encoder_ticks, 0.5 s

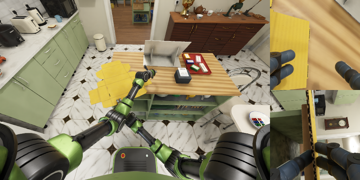R joints -45 -5 94 -18 -42 24, 521 138 4, 87 49 0, 0 0 100, 0, tips 0 -8 144, 12 7 146, -12 7 146. L joints -28 32 70 25 -37 122, 746 -136 77, 60 -11 -79, 32 -87 36, 58, tips 0 38 146, 12 -37 147, -12 -38 147. Torso joints 590. Base. Head 0 54. Camera 106 -1 745, 58 0 -81, 0 -100 0
1531,1995,3120,1839,1570,2321,0,0,-8,144,12,7,146,-12,7,146,1730,2415,2843,2334,1622,3432,58,0,38,146,12,-37,147,-12,-38,147,590,0,0,2048,2049,2667

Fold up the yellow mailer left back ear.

1475,2011,3102,1708,1512,2507,0,0,5,138,12,-4,141,-12,-3,142,1896,2381,2954,2603,1439,3286,59,0,38,146,12,-37,147,-12,-39,147,590,0,0,2048,2048,2667
